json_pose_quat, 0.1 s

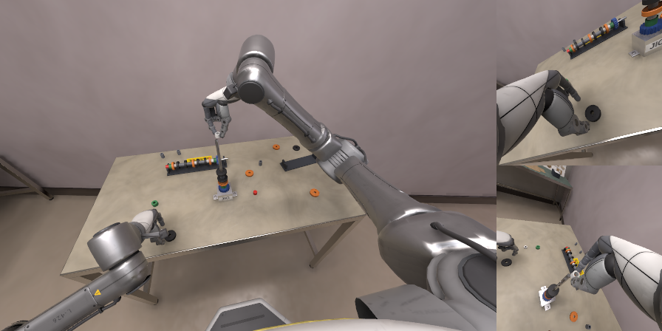R 594 -7 1087, -7 6 -100, 70 72 0, 4, tips 16 37 134, 17 65 135, 7 48 68, -11 46 61. L 443 229 809, 2 -9 -100, -98 -19 0, 31, tips 13 -18 134, 16 -84 135, 7 -47 80, -11 -44 71. Base. Camera 134 -14 1403, 68 -13 -72, -19 -98 0
{"right": {"position": [0.594, -0.007, 1.087], "rotation": [0.043, -0.376, -0.925, -0.017], "gripper": 0.004, "thumb": [0.016, 0.037, 0.134], "index": [0.017, 0.065, 0.135], "middle": [0.007, 0.048, 0.068], "ring": [-0.011, 0.046, 0.061]}, "left": {"position": [0.443, 0.229, 0.809], "rotation": [0.027, 0.770, -0.636, 0.036], "gripper": 0.031, "thumb": [0.013, -0.018, 0.134], "index": [0.016, -0.084, 0.135], "middle": [0.007, -0.047, 0.080], "ring": [-0.011, -0.044, 0.071]}, "base": [0.000, 0.000, 0.000]}

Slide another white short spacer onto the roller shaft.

{"right": {"position": [0.588, -0.002, 1.086], "gripper": 0.000, "thumb": [0.017, 0.043, 0.133], "index": [0.018, 0.058, 0.133], "middle": [0.007, 0.049, 0.069]}, "left": {"gripper": 0.032, "thumb": [0.013, -0.017, 0.134], "index": [0.016, -0.083, 0.135]}}
